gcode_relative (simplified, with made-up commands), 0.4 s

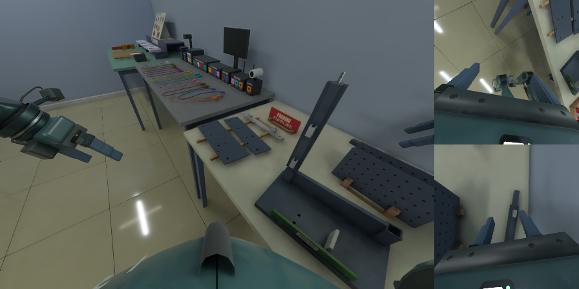R 469 -602 111, 53 14 -84, 68 -66 32, 54. L 365 294 133, 25 -34 -91, -21 -93 29, 110. Base. Head 0 42. Camera 113 0 400, 74 0 -67, 0 -100 0

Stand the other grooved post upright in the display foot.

T1 G91 G1 X-5.1 Y-46.5 Z-37.5 A12.1 B8.6 C-15.1 S54.2
